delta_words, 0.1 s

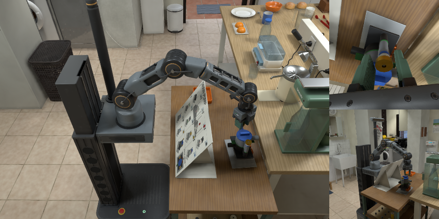R 333 920 861, 1 100 0, 83 -1 55, 35. Base. Camera 1964, -3 69 73, 100 4 0

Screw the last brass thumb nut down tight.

R right 0 ccw 18 close 16 B500500500
